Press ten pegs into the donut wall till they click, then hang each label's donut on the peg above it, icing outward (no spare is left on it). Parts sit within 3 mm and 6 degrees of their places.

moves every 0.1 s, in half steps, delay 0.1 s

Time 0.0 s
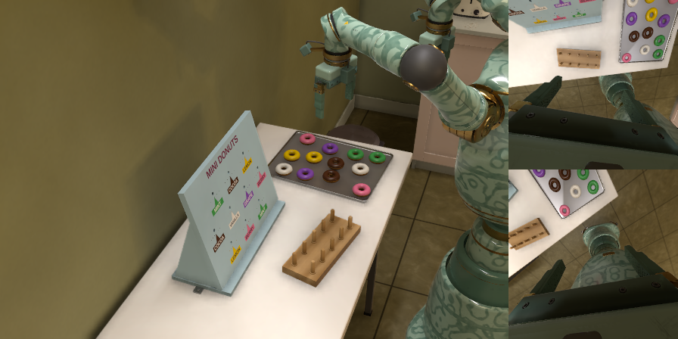C537 R618721648500600501569499573110e655674709 L545717600500600500569500572110e582656538

hold
B500502503
B501508511
R499500498 L499500498 B502516523
B503524535
B503531545
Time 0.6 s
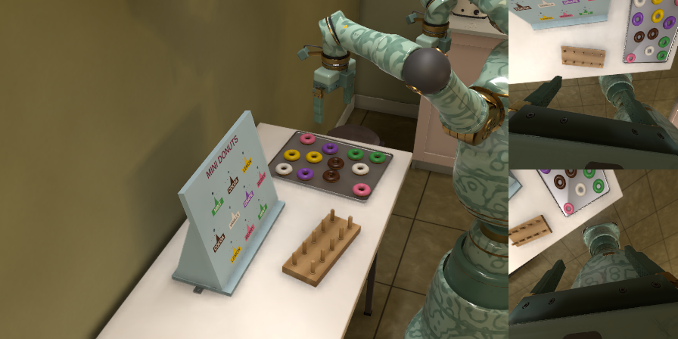C537 R611721640500600500564500577110e644674704 L541717588500600499564501577110e581656528

B503538554
B503543562
B504548569
B504551573
B504554576
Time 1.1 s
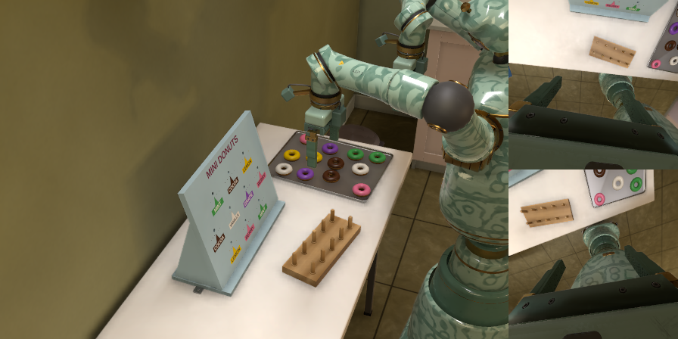C537 R588721606500600501544499590110e605674676 L532717539500600500544500590110e586656490

B503555578
B503554578
B503552576
B504550572
R503498501 B504545565
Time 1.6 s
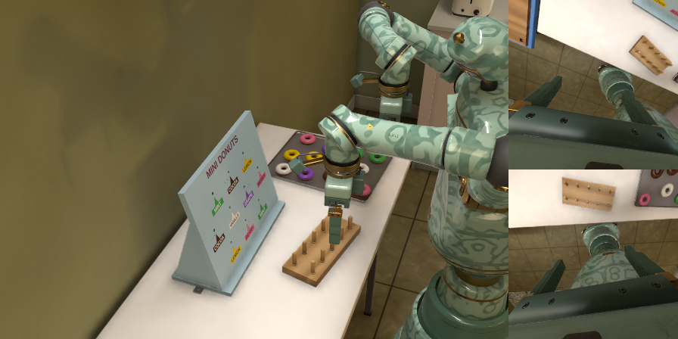C537 R573721560500600501517499599110e569674632 L538717479500600500517500599110e604656448

B503541558
B503535550
B503528540
B502520530
B501512518
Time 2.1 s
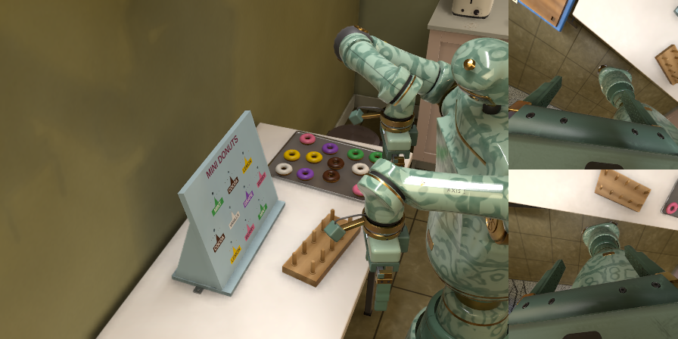C537 R570721530500600501499499600110e554674600 L550717445500600500500500600110e620656426

hold
hold
hold
hold
hold
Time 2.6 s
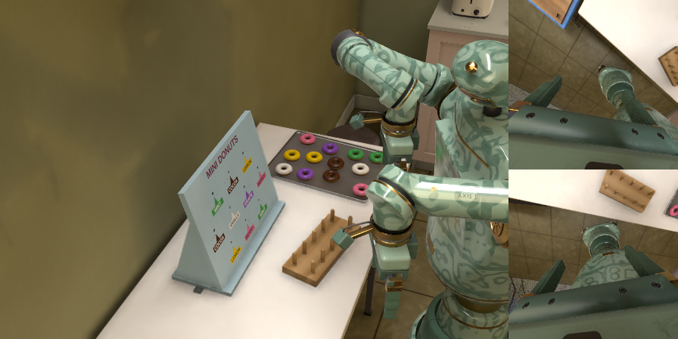C537 R570721529500600501498499600110e553674598 L551717444500600500498500600110e621656425

hold
hold
hold
hold
R503500497499500498500
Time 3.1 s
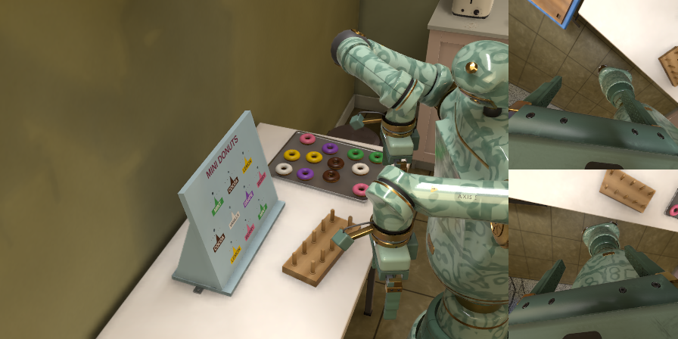C537 R570721529500600501498499600110e553674598 L551717443500600500498500600110e621656425

R506502493497502497500
R510504492493504494500e498504501
R512504488490506491500e498504505
R515504483488506488500e496508506
R519506477487508484500e494512502
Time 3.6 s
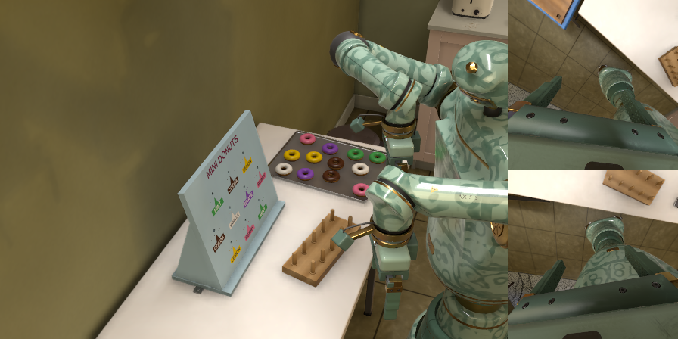C537 R573722526507600494502506600110e552676599 L551717443500600500498500600110e621656425

R523504473485512480500e493514505
R529502471482514477500e493514509
R534500466480516474500e491518510
R536494461478520468500e490522508
R539488458478524464500e490524508
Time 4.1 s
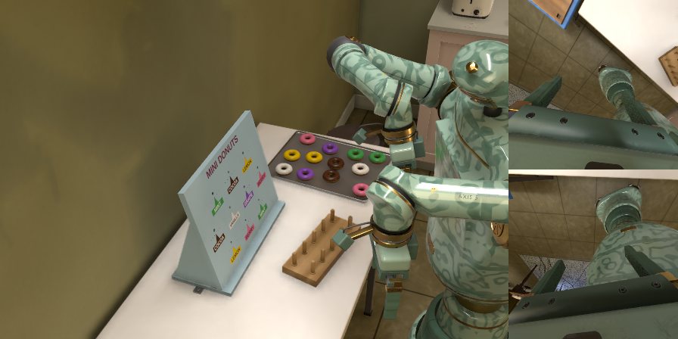C537 R581722517527593475519520596110e550680601 L551717443500600500498500600110e621656425

R540480455478528457500e490526508
R541472453477530451500e490526513
R538462450478534446500e490528513
R530450448479538439500e488532514
R522442448480542432500e490532513
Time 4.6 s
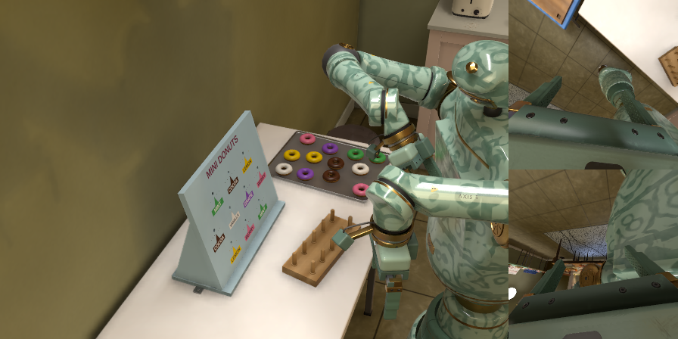C537 R591714504553567447557519580110e548687603 L551717443500600500498500600110e621656425

R509434449483544427500e491534515
R494428450485546422500e491536515
R474422454486548415500e492540516
R453426459490548409500e492540518
R431430464492550404500
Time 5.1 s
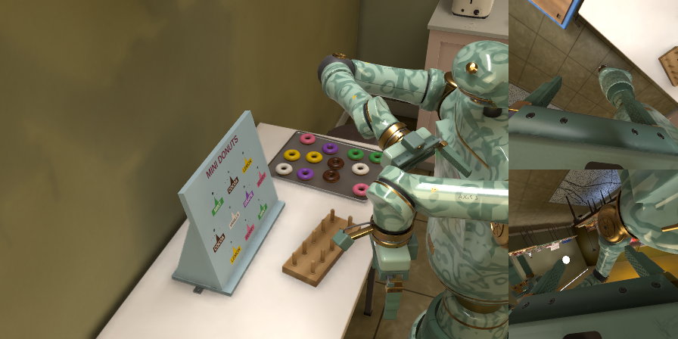C537 R587695491554516418582470548110e546695607 L551717443500600500498500600110e621656425

R410442470493550401500
R392458480493550399500
R374480490494552396500
R362504501495554394500
R357530516494554396500
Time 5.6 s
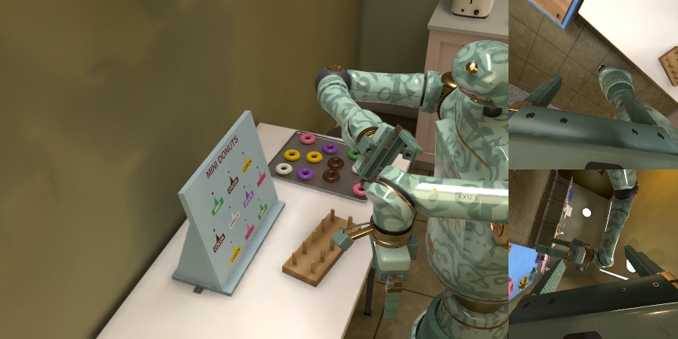C537 R557686486506482402536409519110e545706611 L551717443500600500498500600110e621656425

R358556529494556398500e501542513
R364580544495558400500e502534516
R376600556494558403500e504536516
R392620564494558396500e505538511
R416628568488556388500e504532509
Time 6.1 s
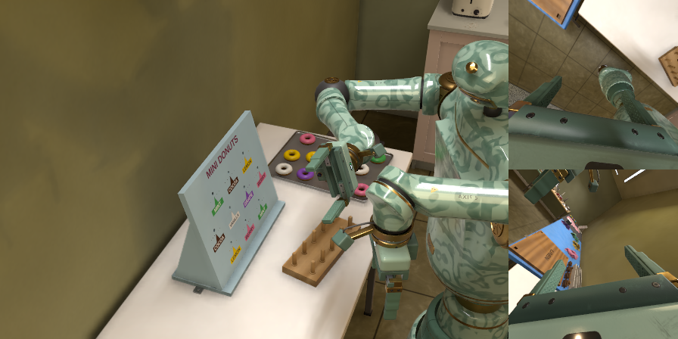C537 R522709497446503416456414526110e545717615 L551717443500600500498500600110e621656425

R442626563482554388500e502526506
R464622560480554394500e503522503
R484618561482556399500e503520503
R502612562485558407500e503518503
R515606563489558416500e503516503
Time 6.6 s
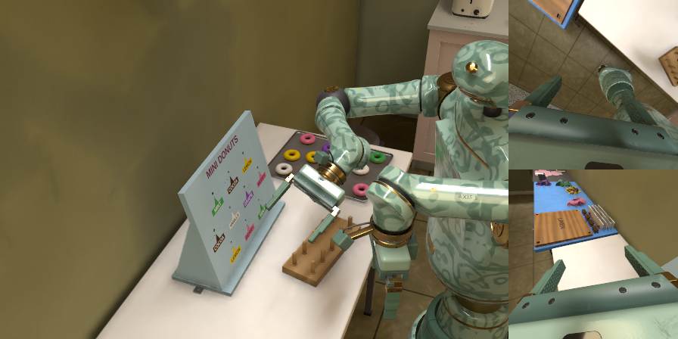C537 R514742514436553444428486568110e547724617 L551717443500600500498500600110e621656425

R526596563492558423500e503516503
R534586560497556430500e503516503
R541576557502554436500e504516500
R545564555505552444500e504514500
R548554552507548449500e503514501
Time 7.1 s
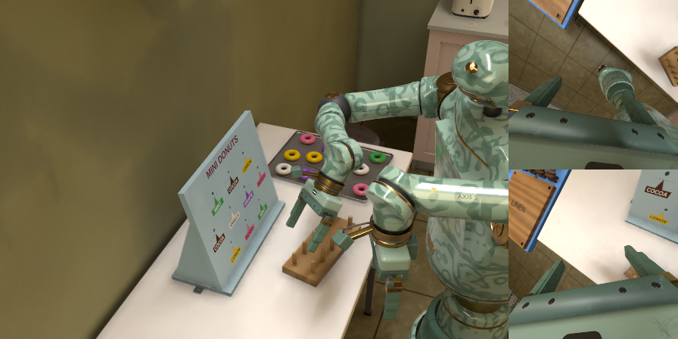C537 R523764530459586470475521595110e548729618 L551717443500600500498500600110e621656425

R548546547508546456500e503512501
R544536542510542461500e503512501
R542530539510536466500e504510500
R540524533509532470500e503510501
R534518529512528476500e502508499
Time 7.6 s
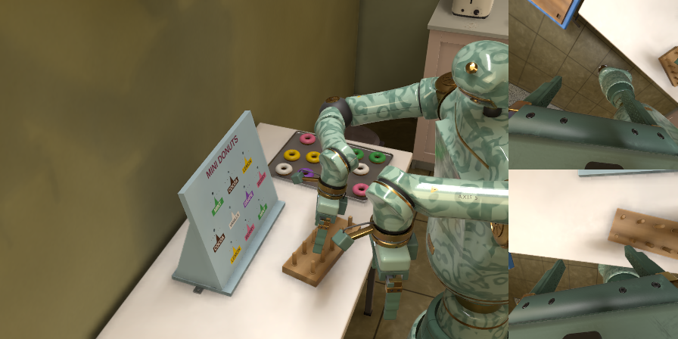C537 R534774541484598489518514597110e549732619 L551717443500600500498500600110e621656425

R530514526510524478500e502508499
R526510522508520484500e503506501
R521508519507516486500e503506501
R517504515506512489500e502504499
R513502510505510491500e501502497
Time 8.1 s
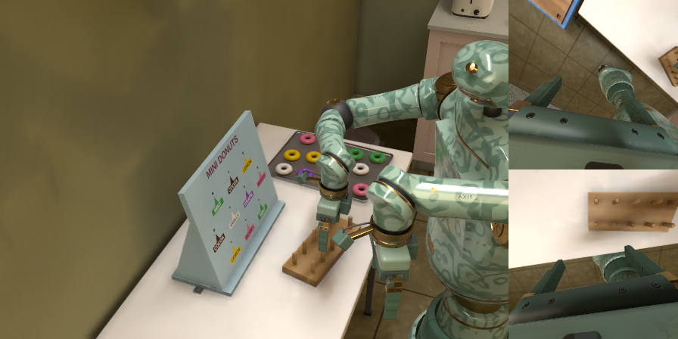C537 R541777547498600498537502593110e550734619 L551717443500600500498500600110e621656425

R509502505
R505502502501502497500
hold
hold
R487512505501500502460
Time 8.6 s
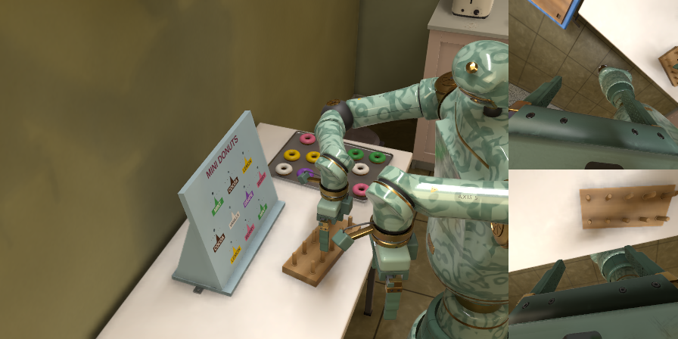C537 R542778548500600500539500592110e550734619 L551717443500600500498500600110e621656425

R470528512501500502460
R455550521500500500460
R447566524500500500460e526558504
R460564519500500500472
R479548511
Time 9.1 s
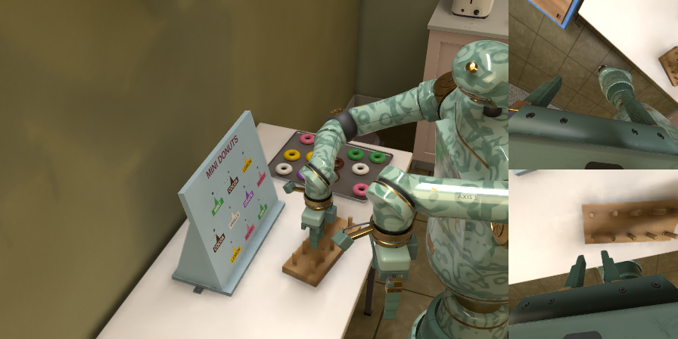C537 R531791552501600500539499592027e555745620 L551717443500600500498500600110e621656425

R491524504
hold
R502500499
hold
hold
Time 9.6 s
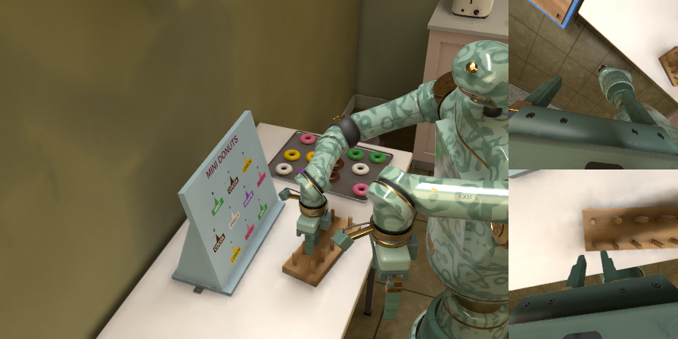C537 R530794552500600500539500592027e556747620 L551717443500600500498500600110e621656425

hold
R501510502
R503526501
R504546498
R506560498
R504566498
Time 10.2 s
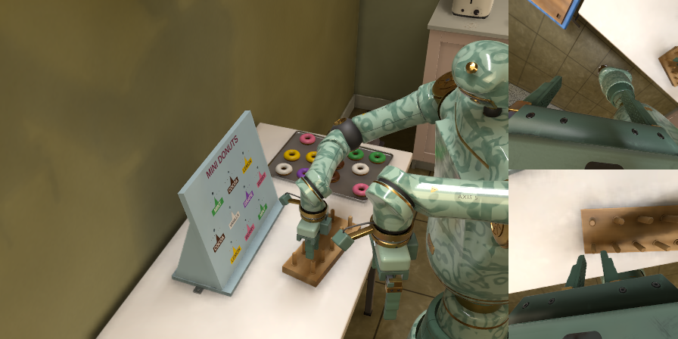C537 R531802552500600500539500592027e559753619 L551717443500600500498500600110e621656425

R502562499
R500546500e521530493
R501530502
R501516502
R500504500501500502500
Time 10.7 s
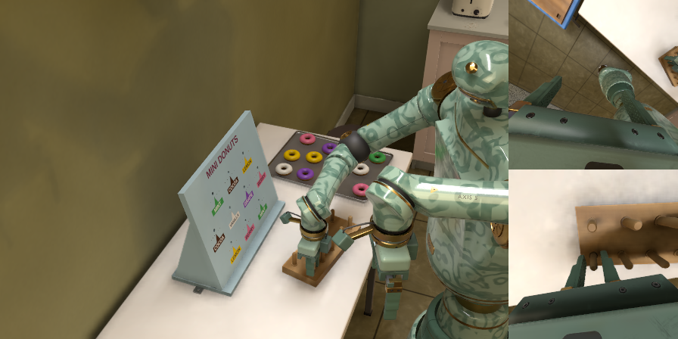C537 R531815552500600500539500592027e563759617 L551717443500600500498500600110e621656425

hold
R502498499500500500472
hold
hold
hold
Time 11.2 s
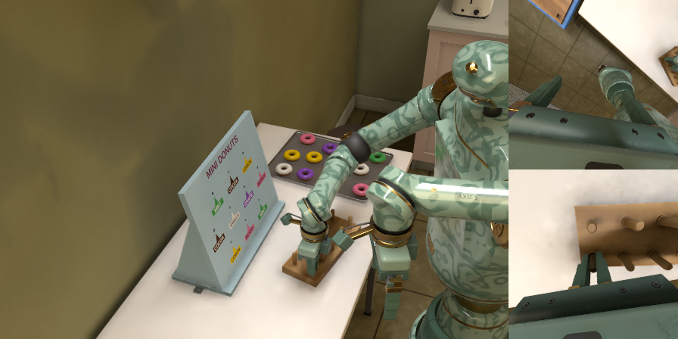C537 R531815552500600500539500592011e563759617 L551717443500600500498500600110e621656425

hold
hold
R500480500
R498460501502500504500
R483440501505500513500
R469432498510500524500
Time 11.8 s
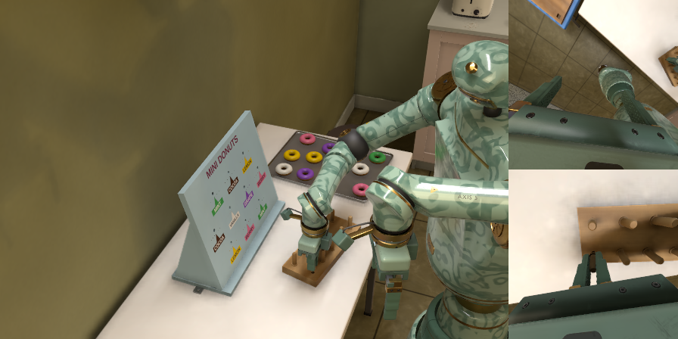C537 R529807552495600502539500592010e560755618 L551717443500600500498500600110e621656425

R459440495513500531500
R455452495515500535500
R455462497517500536500
R455464497517500536500
R455466497515500535500
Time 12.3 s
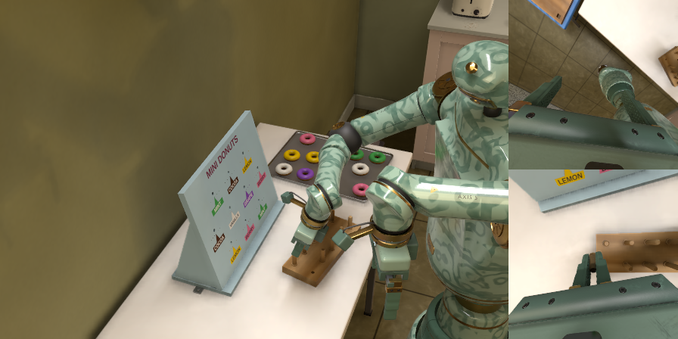C537 R517794551465592515539500592010e555748613 L551717443500600500498500600110e621656425

R455468497515498535500
R455470497515498537500
R455470497515500537500
R455470497515500535500
R455470497515500535500
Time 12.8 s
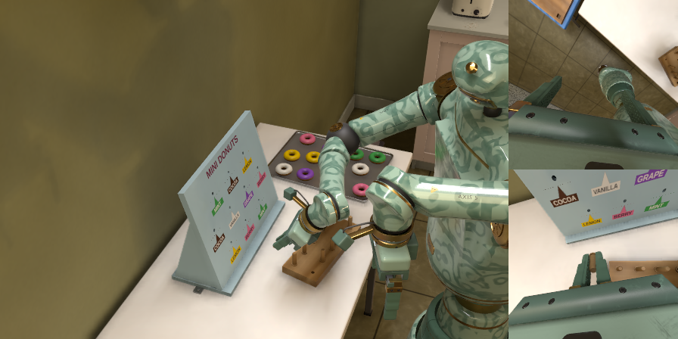C537 R505786550437573527539500592010e553746607 L551717443500600500498500600110e621656425

R454470498515500537500
R454470498515500537500
R450470499515500535500
R446472501515500535500
R438476506515500535500e490476476
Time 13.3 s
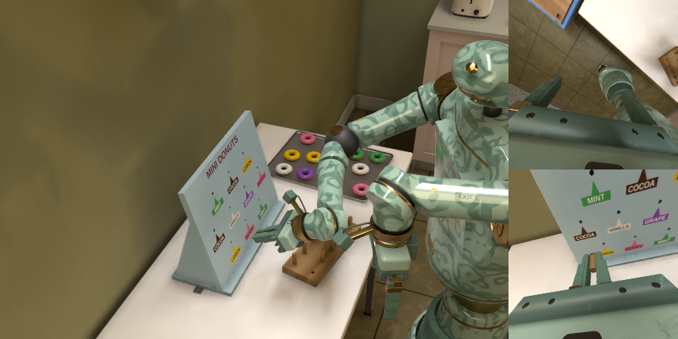C537 R491779550417543535539500592010e551743601 L551717443500600500498500600110e621656425

R434478508514500533500e489474474
R440486512510498524500e492480482
R455496512505498513500e496486491
R476500510
hold
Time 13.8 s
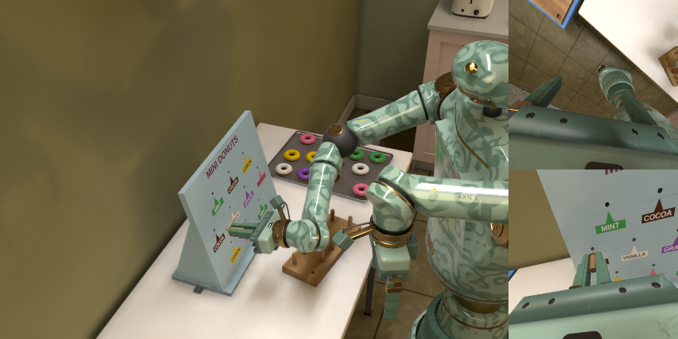C537 R478776552411524538539500592010e549738596 L551717443500600500498500600110e621656425

R501500502
hold
R498500501
R490506502
R483510505499498498500
R479510507
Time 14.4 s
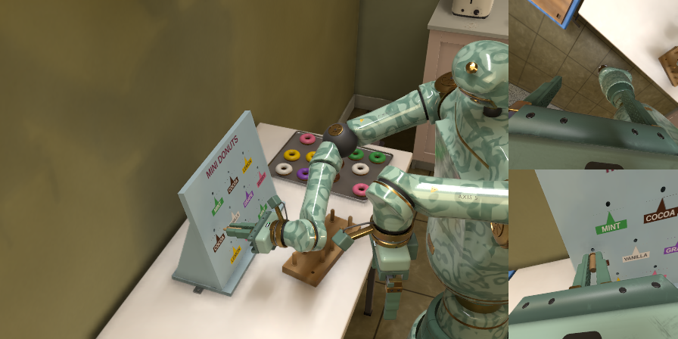C537 R476777552411525537539500592010e549738595 L551717443500600500498500600110e621656425

R478506509497498499500
R480504508
R482504510
R483504507
R487502505
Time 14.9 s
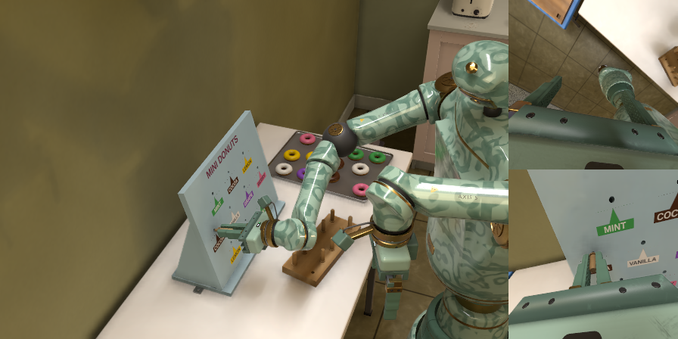C537 R470779554410526536538501593010e549737595 L551717443500600500498500600110e621656425

R490502506
R487502505
R485502506
R482504508
hold
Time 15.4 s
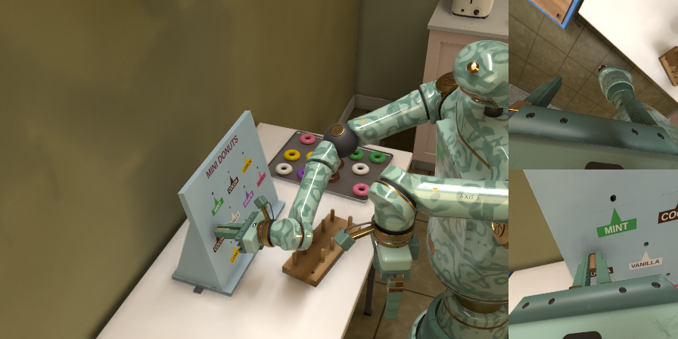C537 R469780555411526536538501593010e549737594 L552716443500600500498500600110e621656425

hold
hold
hold
R494500502
R498498501500500500517
hold
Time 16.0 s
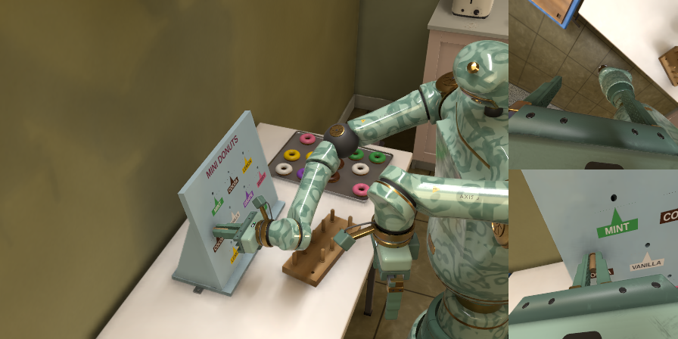C537 R468780555411526536538501593010e549737594 L551717443500600500498500600110e621656425

hold
hold
R506498498e498494501
R519496494499500498500e498494505
R536492487498500494500e499498513
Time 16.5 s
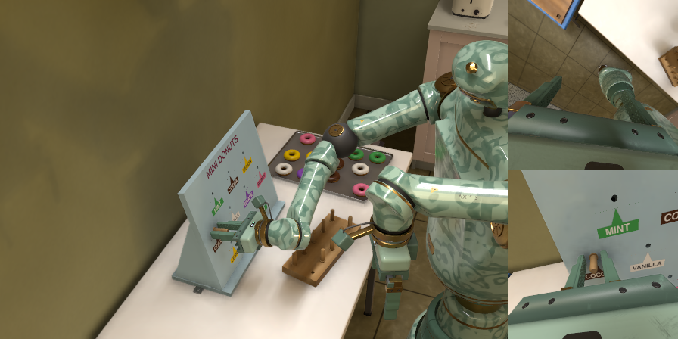C537 R468780555411526536538500593027e549736594 L551717443500600500498500600110e621656425

R561492481495500487500e498504522
R578494478492500480500e501510528
R574502486488500472500e502510532
R562512498486500467500
R552518504487500464500
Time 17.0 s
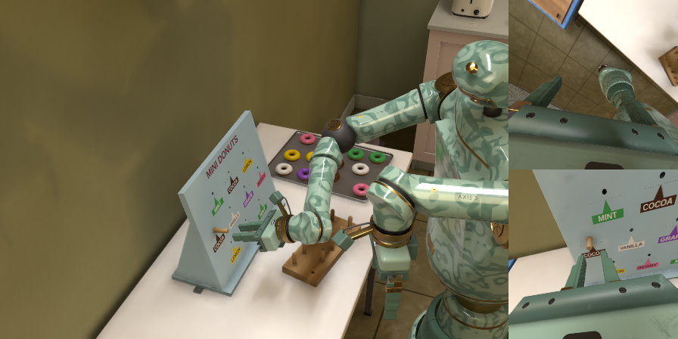C537 R485779551417544533537501593027e549738602 L551717443500600500498500600110e621656425

R546522507487500464500
R543522510485502465500
R541522511485502463500e502500530
R540522512485500463500e502496530
R540522512485500465500
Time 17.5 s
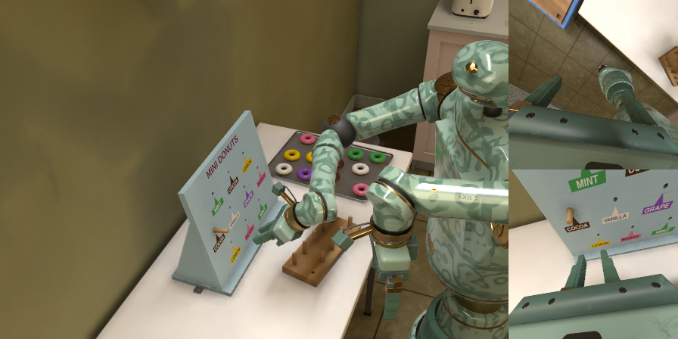C537 R497784553436573525537500593027e550739611 L551717443500600500498500600110e621656425

R538522512485500465500
R538522512485500465500
R540522512485500463500
R540522512485500463500
R538524512485500465500
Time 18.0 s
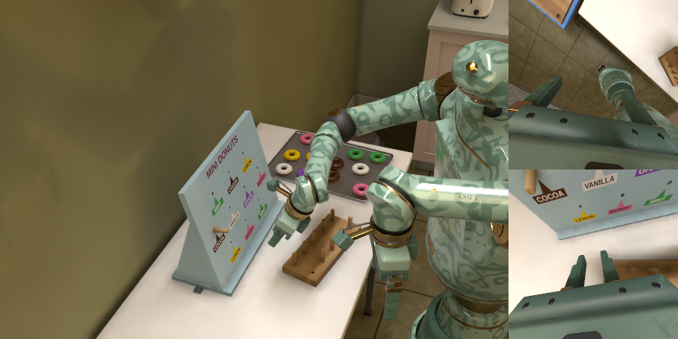C537 R508791557464592514537501593027e552740618 L551717443500600500498500600110e621656425

R537526511485500465500
R540528512485500465500
R537532511486502467500
R527534508492500475500
R518530506496500484500
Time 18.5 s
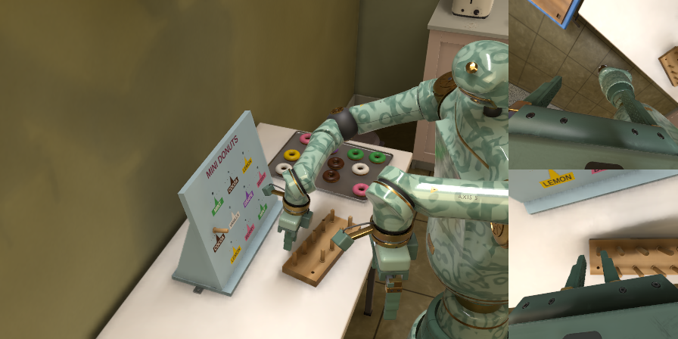C537 R517799560495600502538500593027e555744623 L551717443500600500498500600110e621656425

R510518502497500493500
hold
hold
hold
R500510500
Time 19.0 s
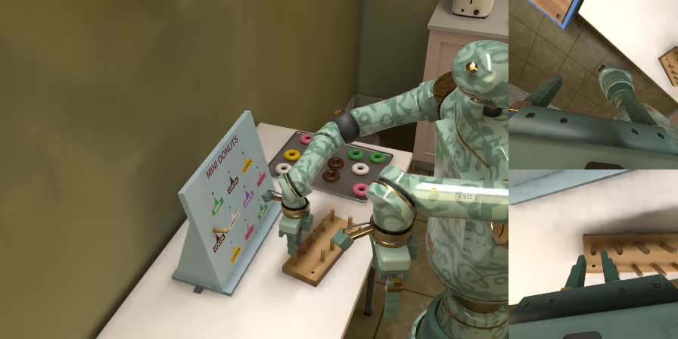C537 R519802560500600500538500593027e556745623 L551717443500600500498500600110e621656425

R500526500
R500544500
R501552502
R501546502
R500532500
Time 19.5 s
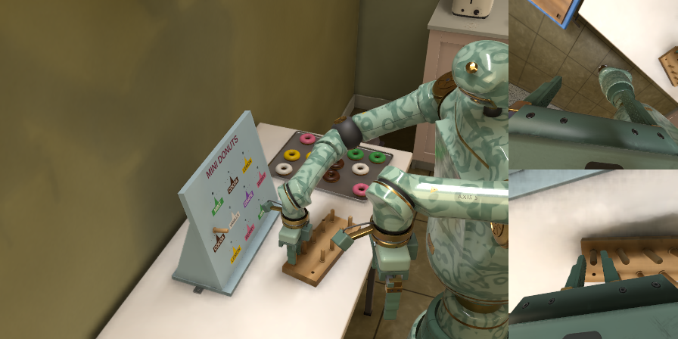C537 R519813560500600500537500593027e558750621 L551717443500600500498500600110e621656425

R500516500
hold
hold
R500498500500500500472
hold
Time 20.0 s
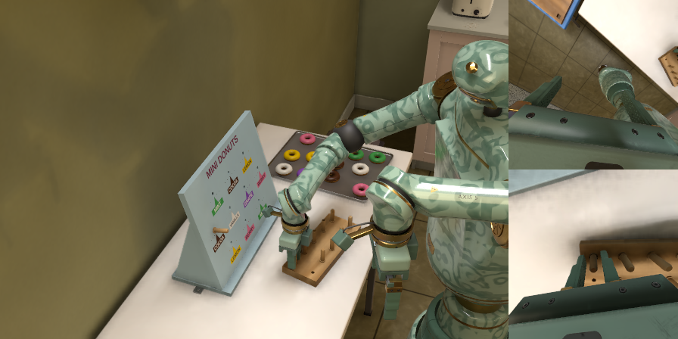C537 R519815560500600500537500593012e558751621 L551717443500600500498500600110e621656425

hold
hold
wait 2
R502480499
R500458500501500502500
R487436501505500511500
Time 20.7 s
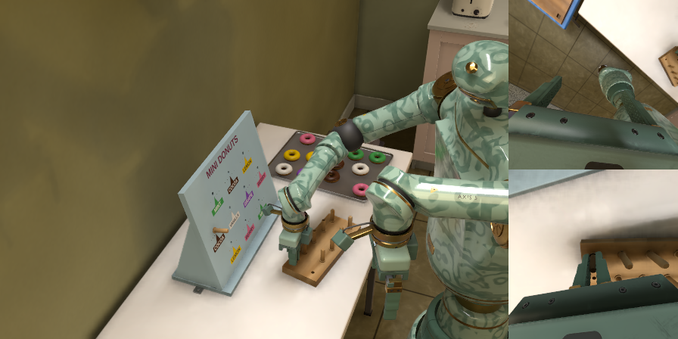C537 R519811560499600500537500593010e558749622 L551717443500600500498500600110e621656425

R475422502510500524500
R467422503513500531500
R465434504515500535500
R463442505515500535500
R462446503515500535500
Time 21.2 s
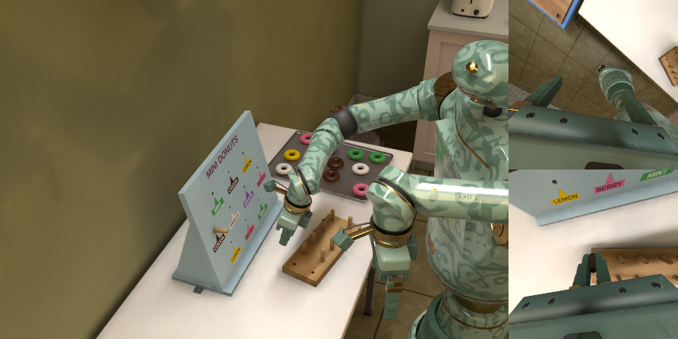C537 R510792561471595511537501593010e553740622 L551717443500600500498500600110e621656425

R464450502515500535500
R464450502515500535500
R462450503515500537500
R462452503515500537500
R465452504515500535500
